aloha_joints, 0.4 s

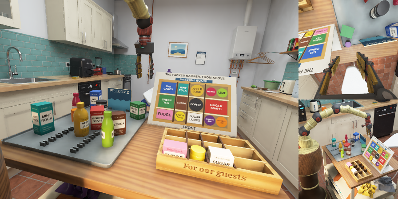R joints 10 47 13 55 1 54 -2, 847 -141 242, 17 -2 -98, 14 99 0, 60. Torso joints 361. Base. Camera 39 -360 288, 95 22 -22, 24 -97 7
[0.174, 0.829, 0.227, 0.952, 0.009, 0.951, -0.034, 0.46, 0.361, 0.000, 0.000, 0.000]

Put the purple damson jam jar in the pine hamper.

[0.174, 0.874, 0.263, 0.955, 0.010, 0.865, -0.035, 0.46, 0.361, 0.000, 0.000, 0.000]
